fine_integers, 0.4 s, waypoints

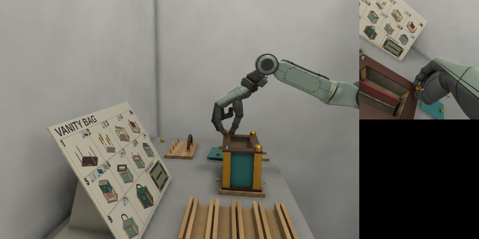R 606 132 154, -1 0 -100, 99 15 -1, 10, tips 13 41 148, 31 67 149, 7 73 150, -13 49 71. Base. Camera 390 1086 373, 38 -91 -18, -92 -39 -1
60600,13216,15428,-20461,-23753,72,968,1295,4100,14775,3108,6705,14869,729,7252,14992,-1337,4933,7118,0,0,0

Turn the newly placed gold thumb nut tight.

60765,13150,15508,-22497,-21921,-3,5,2505,6622,13859,2857,5929,14566,745,5839,14290,-1338,5055,6756,0,0,0
